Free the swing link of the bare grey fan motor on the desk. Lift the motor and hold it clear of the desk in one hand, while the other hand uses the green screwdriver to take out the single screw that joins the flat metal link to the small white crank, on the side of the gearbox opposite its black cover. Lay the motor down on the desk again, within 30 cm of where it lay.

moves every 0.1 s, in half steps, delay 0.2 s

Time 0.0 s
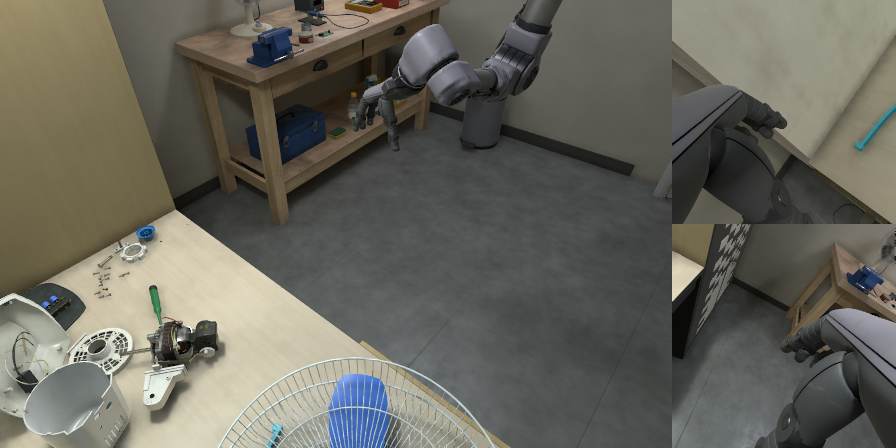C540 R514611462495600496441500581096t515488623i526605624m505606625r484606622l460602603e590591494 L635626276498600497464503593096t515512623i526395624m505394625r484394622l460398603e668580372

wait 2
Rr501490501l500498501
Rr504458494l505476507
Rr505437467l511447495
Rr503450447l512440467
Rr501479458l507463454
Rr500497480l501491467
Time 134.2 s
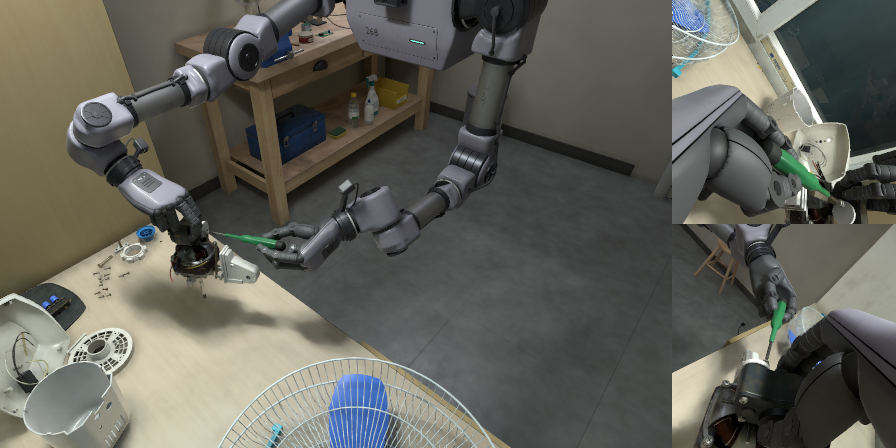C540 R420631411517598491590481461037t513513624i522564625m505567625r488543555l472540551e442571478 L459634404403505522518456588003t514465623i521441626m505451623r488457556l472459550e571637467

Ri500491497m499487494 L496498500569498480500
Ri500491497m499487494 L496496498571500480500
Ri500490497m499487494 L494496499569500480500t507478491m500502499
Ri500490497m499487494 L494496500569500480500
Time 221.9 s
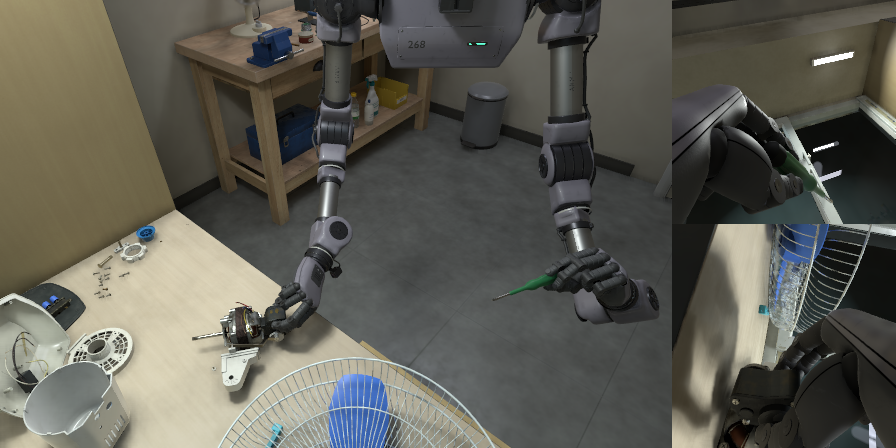C540 R460680396418543461532478408050t515510624i523575626m505575625r488542558l472540552e491636513 L582633377404496471498600495002t515467625i521442626m505457618r488457556l472459550e617630457

Rt500491500i501511500m500511500
Rt500492500i501510500m500511500r500499503l500499503
Rt500497500l500499502
Rt501500500r500500501
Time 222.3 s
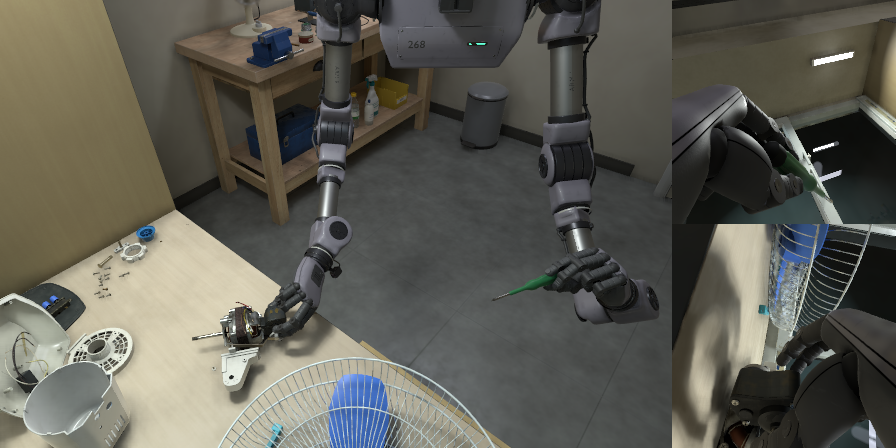C540 R459680396418543461532478408076t515499624i524590626m505590625r489540564l473538558e491636513 L582633377404496471498600495002t515467625i521442626m505457618r488457556l472459550e617630457

Rt500502500
hold
hold
R506496503 L496500498500500498500t505481493m500499501
R512494505 L490498497500500496500
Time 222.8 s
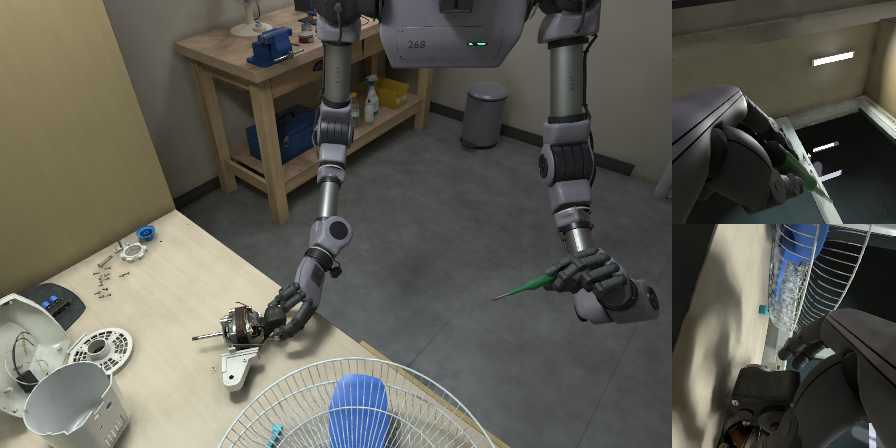C540 R459680397418543461532478408082t515498624i525595626m505595625r489540566l473537559e491636513 L582633377404496471498600495002t515467625i521442626m505457618r488457556l472459550e617630457

R519490508 L484498497500500496500
R523486512500500502500 L480498496500500494500
R527484514 L480498496499500492500
R529480514 L482496496497500492500
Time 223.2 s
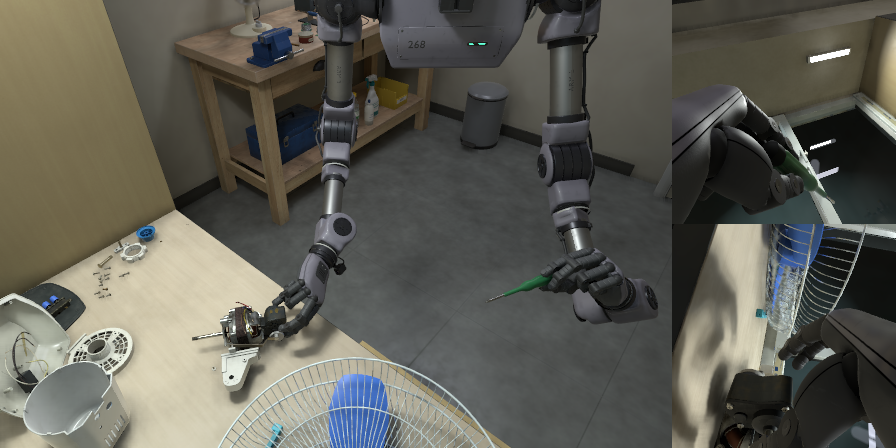C540 R463678398418543461532478408082t515498624i525595626m505595625r489540566l473537559e495636515 L578633376404500471501600495002t516466624i521442626m505457619r488457556l472459550e616630457

R523462510 L480498496497500492500
R513440507 L479498494499498492500t504482494
R494420504 L479498494499498492500
R478408504 L480496496497500492500
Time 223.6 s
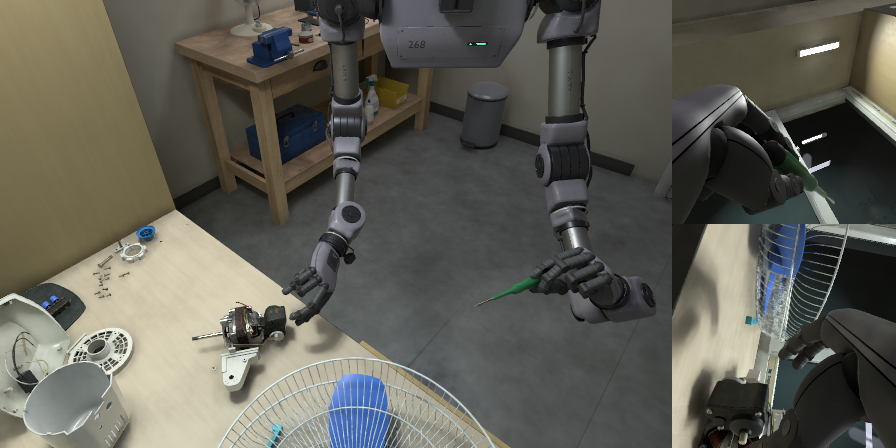C540 R468670401418543461532479408082t515498624i525595626m505595625r489540566l473537559e502635520 L574633375405505470507600494002t516466624i521442626m505457619r488457556l472459550e615630457

R462410503498502498500 L480496496498500494500
R456416504497504492500 L482496496498498494500
R470442498495508484500 L482498496497498492500
R487466491492512475500t500503500m500498500 L484498495499498492500
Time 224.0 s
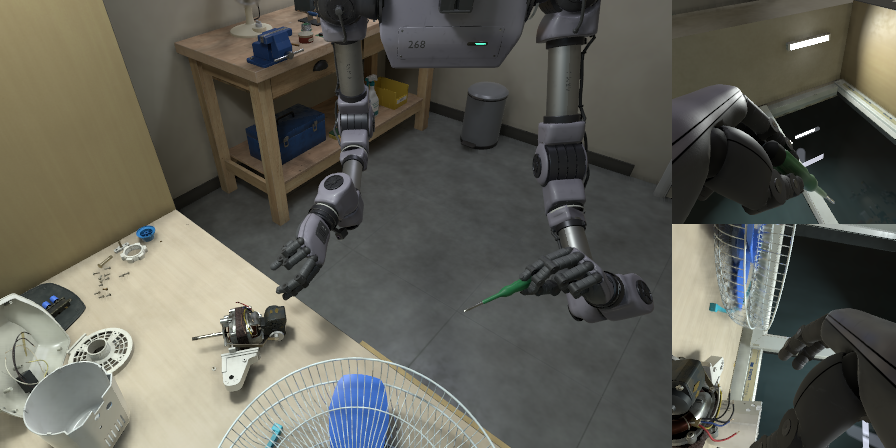C540 R461650402420545461531476408082t515498624i525595626m505595625r489540566l473537559e505634521 L570632374405510469513599492002t516467624i521442626m505457619r488457556l472459550e613630457

R495476488492514471500t500506500i500496500m500495500 L484496495499498492500
R497480488491514469500t500509500i499493500m500492500 L482496496498498494500
R497484488489512469500t500510500i499490500m500490500 L484498495498498494500
R497484490489512469500t500511500i499490500m500489500 L484496495497498492500
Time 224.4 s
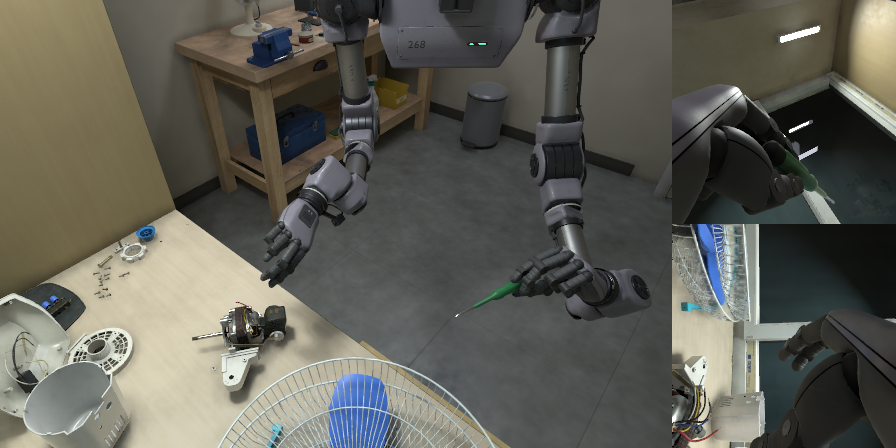C540 R459645400428559465516465408072t515504624i524591626m505590625r489540566l473537559e509635516 L566632373406515468518598491002t516467624i521442626m505457619r488457556l472459550e612631458

R497484490489512469500t500511500i499490500m500489500 L484496495497498492500
R497484488491512469500t500511500i499490500m500489500 L486498495498498494500
R497484488491512469500t500503500i500495500m500495500 L484498495498498494500
R499484488491514469500t500502500i500495500m500496500 L484496495498498494500
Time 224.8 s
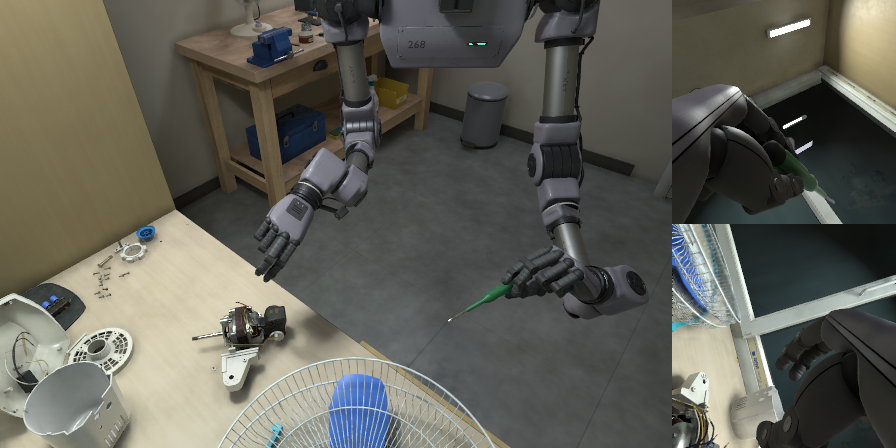C540 R459642397441573466498456410045t515517624i523578626m505576625r489540566l473537559e508636511 L562631371408519466524596489002t516467624i521442626m505457619r488457556l472459550e611631458

R501484488492514471500t500499500i500498500m500499500 L486496495497496492500
R503484486491512469500t501507499i500495499m500495499r500500499l500500499 L488496495497496492500
R505484486491512469500t500501500i500498500m500499500r500500501l500500501 L488496495498498494500t503482494m500501500
R505486488491512469500t500501500i500498500m500499500r500500501l500500501 L486498495498498494500
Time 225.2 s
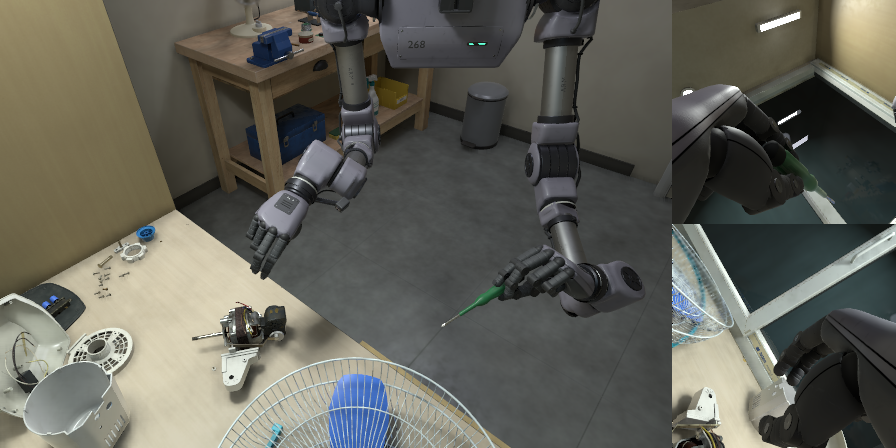C540 R460639395457583465478453415038t515520624i523573626m505572625r489540565l473537559e507636505 L559631370410523464529595488002t516467624i521442626m505457619r488457556l472459550e609631458

R507486485491512469500i500501500m500502500 L488496495498496494500
R507486485493512468500m500501500 L488496497498496494500
R509486485493512468500l500500499 L488496495496498494500
R511488483493514466500 L488496495496498494500
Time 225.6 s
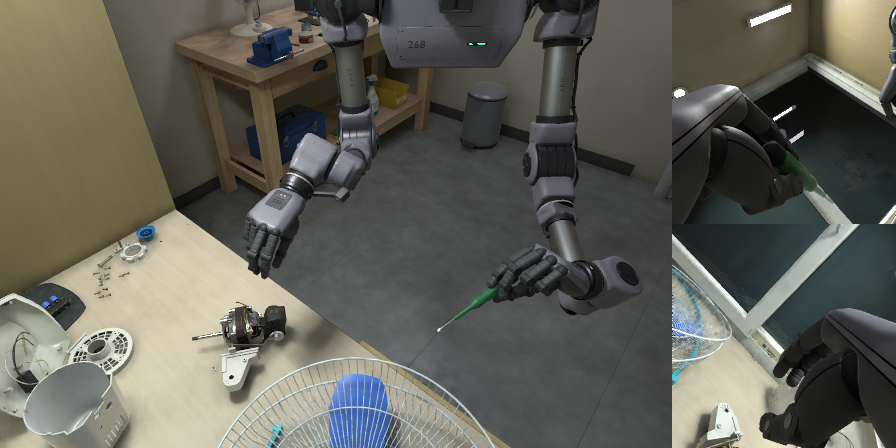C540 R462636391474589463459455420036t515521624i523572625m505572625r489540566l473537560e506637499 L556630369412527461534593487002t515467624i521442626m505457619r488457556l472459550e608631458

R511488483493512468500 L488496495498496494500
R511488485493512468500 L490496495498496494500
R511488485493512466500 L490496495498496494500
R513488483495512466500 L490494495496496494500
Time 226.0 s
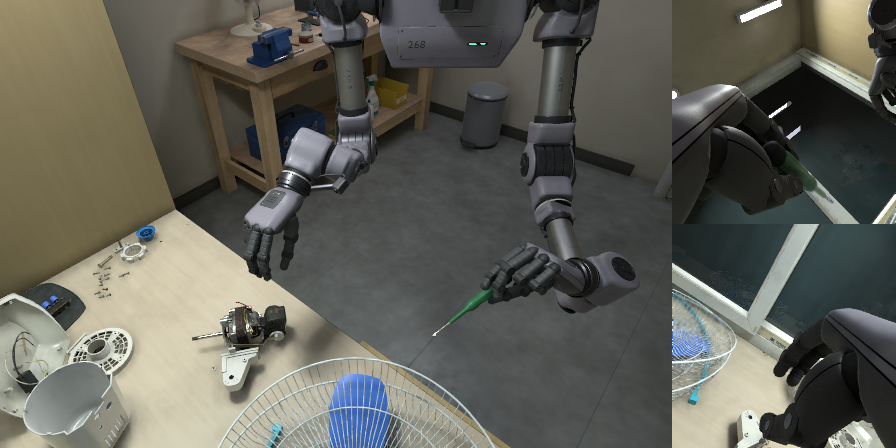C540 R465634388493591460442464427036t515521624i523573625m505572625r489540566l473537559e505636493 L553629368414529458538591485002t515467624i521442626m505457619r488457556l472459550e607631458

R515488483495512468500 L490496495496496494500
R515490483496512470500 L492496495498496494500
R509496491499508482500
L498498500
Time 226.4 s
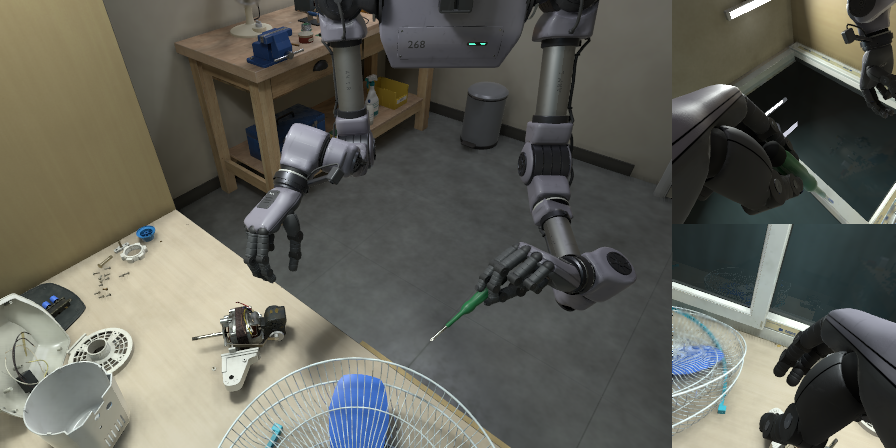C540 R469631384512589456428477435036t515521624i523573625m505572625r489540566l473537559e503636488 L551628366417532455543589484002t515467624i521442626m505457619r488457556l472459550e606631459

R500500500
hold
hold
hold
hold
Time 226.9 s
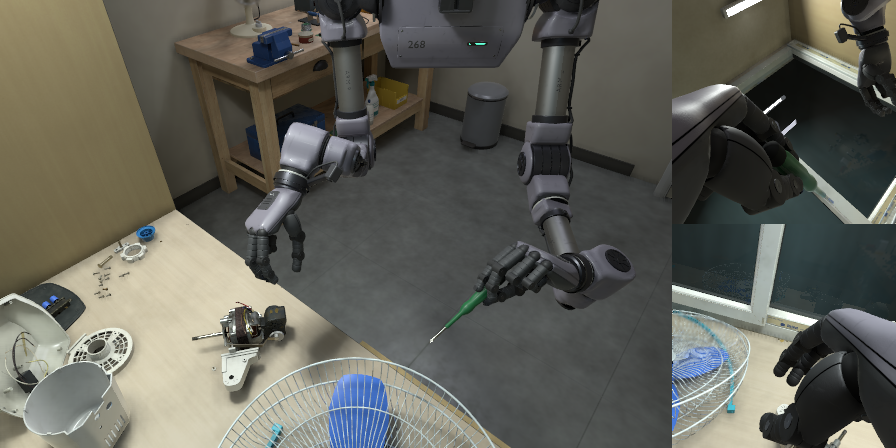C540 R469631383513589456426479436036t515521624i523573625m505572625r489540566l473537559e504636487 L551628367417532455543589484002t515467624i521442626m505457619r488457556l472459550e606631459

L500500502
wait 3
R507496491499504484500 L496498496498498496500
R513492485496510470500 L492496495498498494500
R515490483497512468500 L489494493496496494500
R519492482497512468500 L492496495496496494500
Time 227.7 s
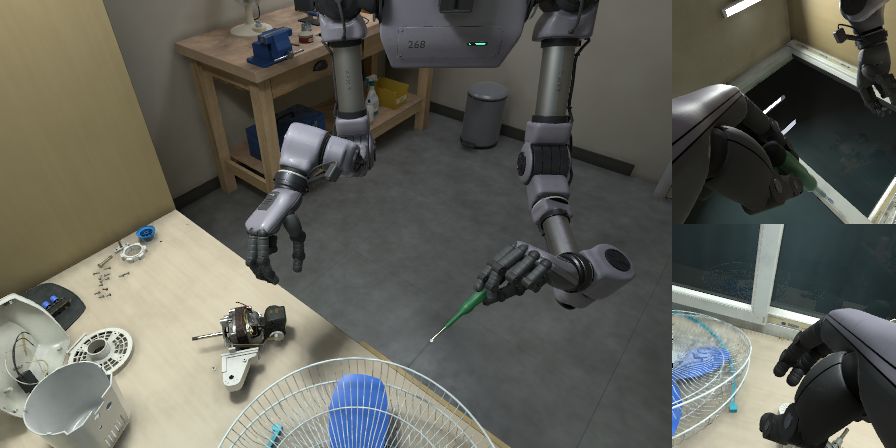C540 R471630382520587455423485438036t515521624i523573625m505572625r489540566l473537559e503635485 L551628366418533454545588484002t515467624i521442626m505457619r488457556l472459550e605631459

R519492482497512468500 L492496497498496494500
R521492482499512466500 L492494495498496496500
R519494482499512466500 L494494495496496496500
R518494480499512468500 L494494495496496494500
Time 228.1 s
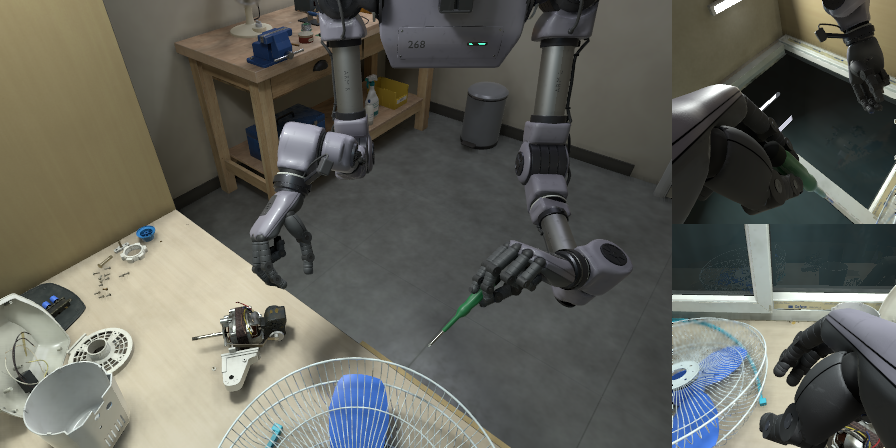C540 R475628378536579450416504445036t515521624i523573625m505572625r489540566l473537559e502634480 L549627365421536450549585483002t515467624i521442626m505457619r488457556l472459550e604631459

R521494482501510468500 L494496495496496494500
R523494482501510466500 L494494495496496494500
R523494482501510466500 L492494495498494494500
R525496482503510466500 L494494495498494496500
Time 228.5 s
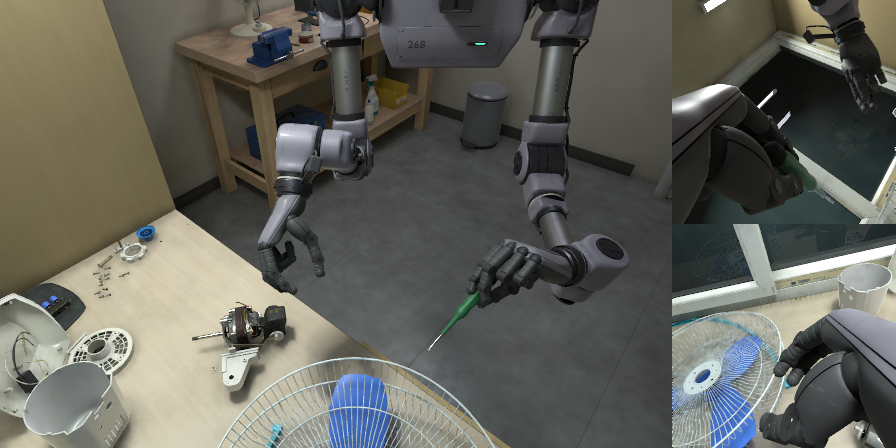C540 R481626374550568446416525453036t515521624i523573625m505572625r489540566l473537559e501633476 L547626364424537447553583482002t515467624i521442626m505457619r488457556l472459550e603631459

R525496482503510468500 L494494495496496496500
R525498484503510468500 L494492495496496496500
R527498484505510465500 L494492495496496496500
R525498484507508467500 L496494496496496494500
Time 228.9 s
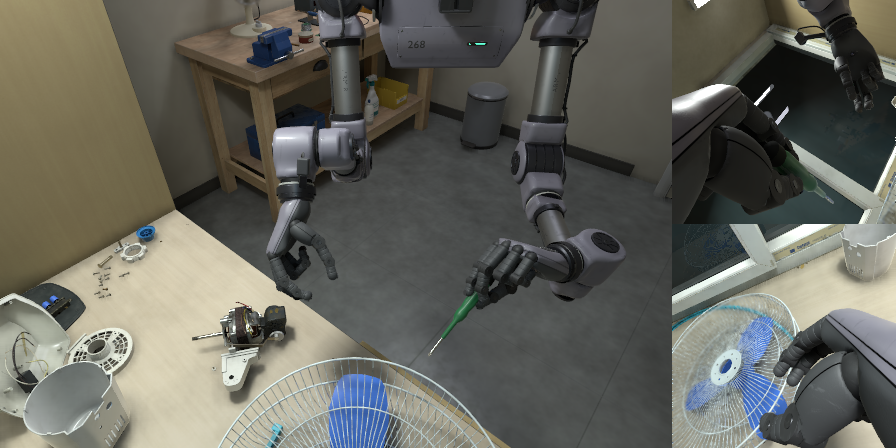C540 R486625370562554443422547460036t515521624i523573625m505572625r489540566l473537559e500632472 L546625362427538443557580482002t515467624i521442626m505457619r488457556l472459550e602631459

R525498484507508467500 L496494494496494494500
R527498484507508467500 L496494494498494496500
R527498486507508467500 L496492494498496496500
R529500486509508467500 L496492494496496496500t503482494m500501499
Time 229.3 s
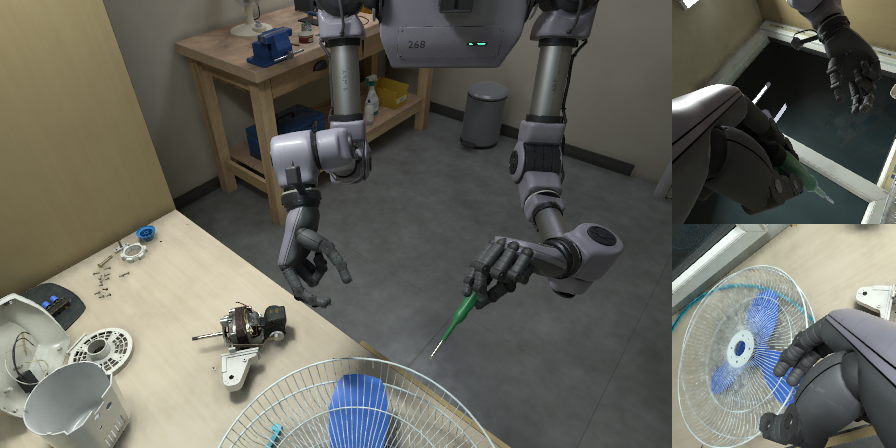C540 R493624366570540441434568468036t515521624i523573625m505572625r489540566l473537559e500631469 L545623361431539439560578481002t515467624i521442626m505457619r488457556l472459550e601631460

R529500486511506467500 L496492494496496496500
R531500487511506467500 L496494496496494496500
R529502490511506467500 L498492494496494496500
R529502490513504469500 L498492494496496496500
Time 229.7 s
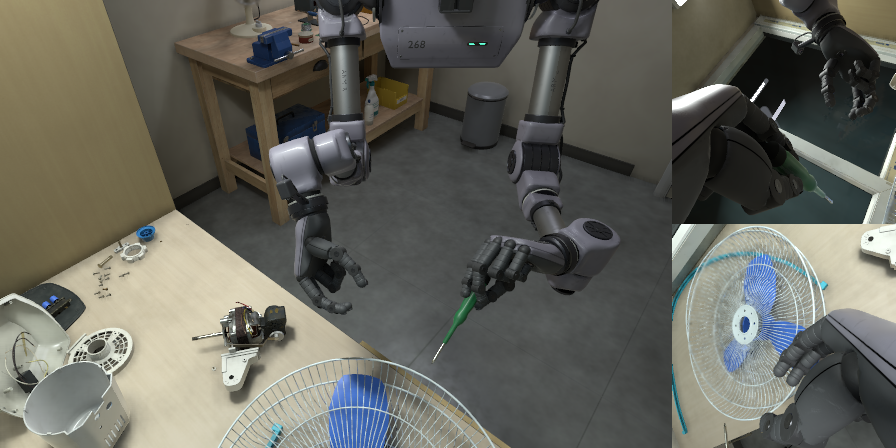C540 R499623363575526439452585477036t515521624i523573625m505572625r489540566l473537559e499630466 L544622359434539435563575481001t515467624i521442626m505458619r488457556l472459550e600631460

R531502489513502469500 L498492494496496496500
R531500489513502469500 L498492494496494496500
R532502493515502469500 L498494496498496496500
R532504493517502468500 L498496498498498498500
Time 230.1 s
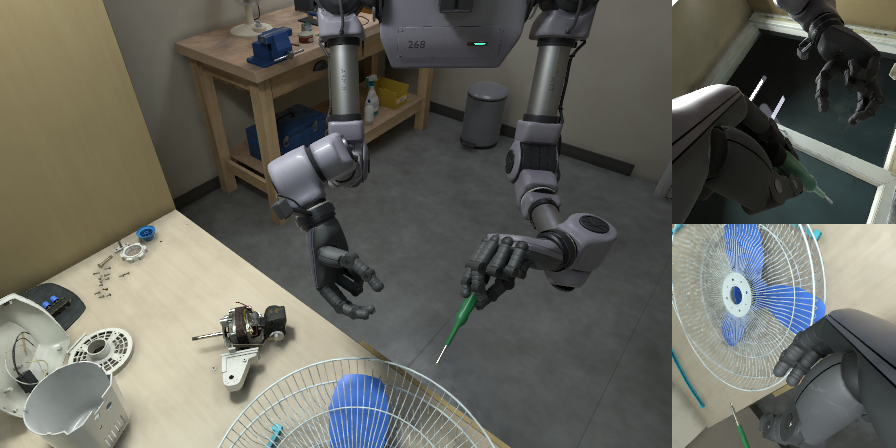C540 R506623360578513439474596488036t515521624i523573625m505572625r489540566l473537559e498629464 L543620358438539432566573482001t515467624i521442626m505458619r488457556l472459550e599631460

R532504493518500470500 L500496498
R534504495520500472500
R534504499522498472500
R534506499522496472500
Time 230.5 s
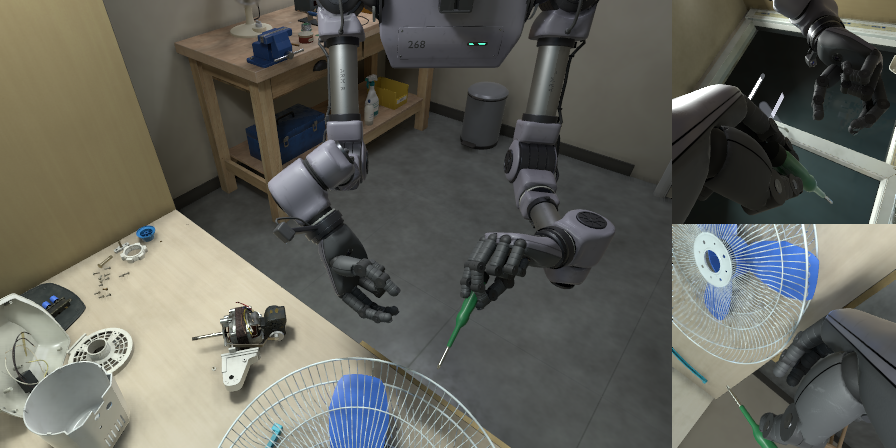C540 R514624359579503439497600501036t515521624i523573625m505572625r489540566l473537559e498628462 L543619358440539430567572482001t515467624i521442626m505458619r488457556l472459550e599631460

R532506501522496472500
R532506503520496474500
R526506504518496480500
R518504503513496487500
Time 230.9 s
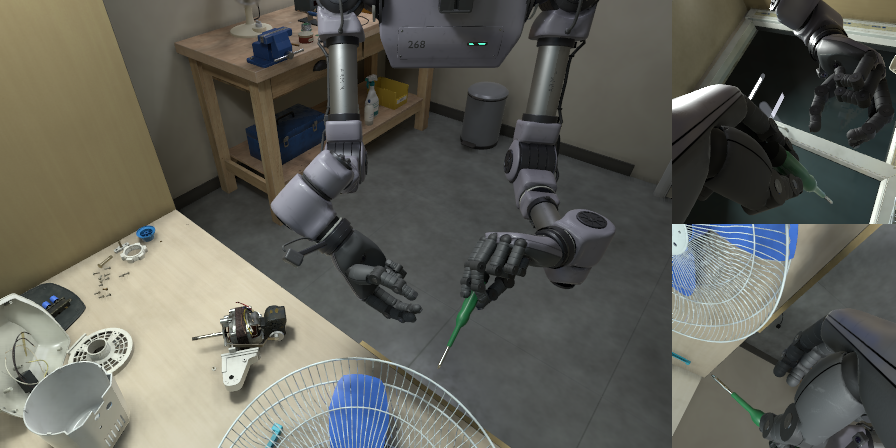C540 R521625359580496440518597518036t515521624i523573625m505572625r489540566l473537559e497627460 L543619357440539430567572482001t515467624i521442626m505458619r488457556l472459550e599631460

R508500501507496493500
R502500502
hold
hold
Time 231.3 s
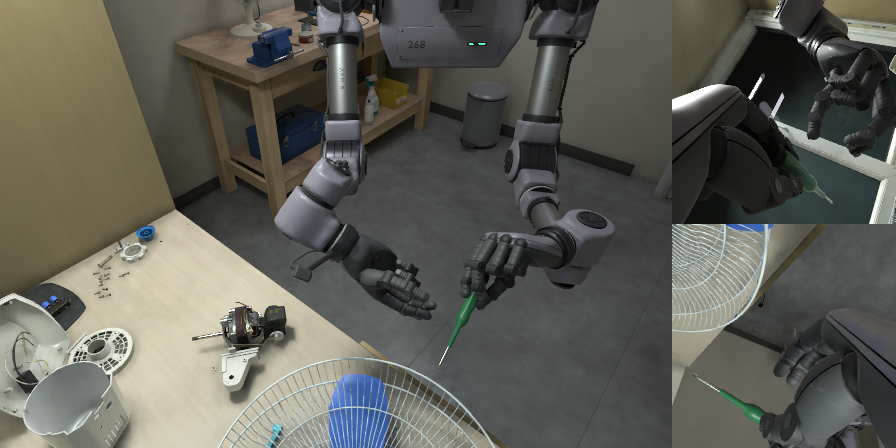C540 R525625359581494442526593527036t515521624i523573625m505572625r489540566l473537559e496626459 L543619357440539430567572482001t515467624i521442626m505458619r488457556l472459550e599631460

B500499499
B498495490
B494488474
B491481457
R492502503500500500500 B488475445
